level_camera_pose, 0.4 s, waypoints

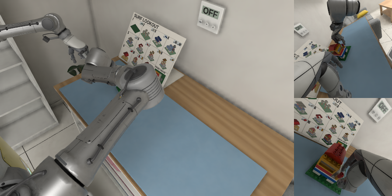R -107 681 728, 2 100 -1, 91 -1 41, 16, tips 15 28 134, 16 74 136, 7 47 74, -11 45 68. L -346 639 859, 0 100 0, -95 0 30, 52, tips 11 -4 134, 16 -97 135, 7 -47 80, -11 -43 71. Base. Camera 1585, 0 73 69, 100 0 0
R473670432502600499591499541016t500500500i500500500m500500500r500500500 L413660465500600500405500530052t500500500i500500500m500500500r500500500 B500500500

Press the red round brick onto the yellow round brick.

R477666426502600499591499541016t500500501i500499500m500499503r500499503 Lt500501500m499500499
